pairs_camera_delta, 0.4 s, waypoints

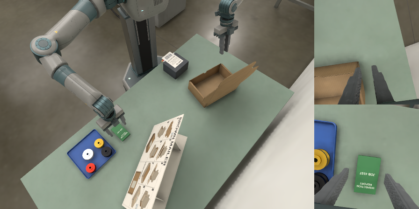R -213 128 1025, 4 47 88, 70 -64 31, 82. L 396 -320 1134, 18 64 75, 85 -48 21, 24. Base. Camera 1000, -5 -47 -88

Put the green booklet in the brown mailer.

R: position x=+2 y=+14 z=+29 rotation rx=+0.0 ry=-0.7 rz=-1.4 | L: position x=+0 y=+0 z=+0 | base forward=+0 left=+0 turn_left=+0.0
